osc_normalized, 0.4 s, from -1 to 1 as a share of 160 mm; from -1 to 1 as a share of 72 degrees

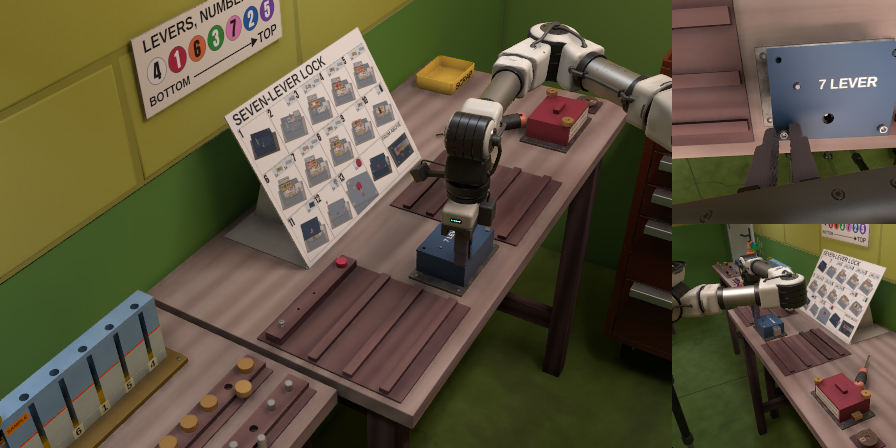R 528 231 54, -1 0 -100, 27 -96 0, 13. Base. Camera 15 1150 882, 52 -61 -59, -78 -63 -4

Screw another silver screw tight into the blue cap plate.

[0.000, 0.001, 0.002, 0.005, 0.001, 0.424, 0.76, 0.000, 0.000, 0.000]
